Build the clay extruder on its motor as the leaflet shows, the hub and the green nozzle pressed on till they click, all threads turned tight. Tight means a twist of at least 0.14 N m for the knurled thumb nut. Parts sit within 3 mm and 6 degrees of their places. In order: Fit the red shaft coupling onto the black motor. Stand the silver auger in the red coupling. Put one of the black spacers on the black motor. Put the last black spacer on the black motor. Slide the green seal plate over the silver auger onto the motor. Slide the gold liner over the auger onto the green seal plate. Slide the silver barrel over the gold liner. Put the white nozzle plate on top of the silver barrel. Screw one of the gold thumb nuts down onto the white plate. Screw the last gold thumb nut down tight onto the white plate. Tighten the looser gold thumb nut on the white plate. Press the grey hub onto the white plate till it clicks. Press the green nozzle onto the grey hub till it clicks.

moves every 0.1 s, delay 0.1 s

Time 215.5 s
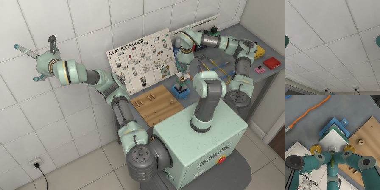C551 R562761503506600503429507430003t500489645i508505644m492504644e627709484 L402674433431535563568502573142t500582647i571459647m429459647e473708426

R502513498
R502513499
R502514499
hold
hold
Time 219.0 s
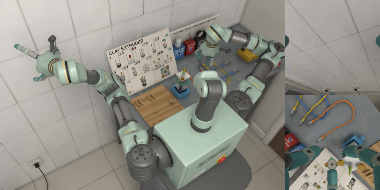C551 R588740503505596528429524434045t500470647i526515646m474515647e652699470 L402674433431535563568502573142t500582647i571459647m429459647e473708426

hold
hold
hold
hold
hold
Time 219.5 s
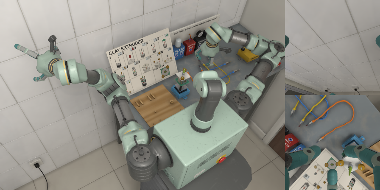C551 R589740503505596528429524434045t500470647i526515646m474515647e652699469 L403674433431535563568502573142t500582647i571459647m429459647e473708426

hold
hold
hold
hold
hold
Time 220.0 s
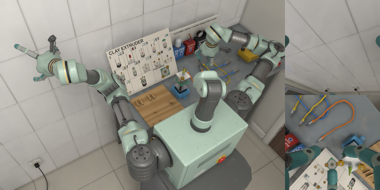C551 R589740503505596528429524434045t500470647i526515646m474515647e652699470 L402674433431535563568502573142t500582647i571459647m429459647e473708426

done
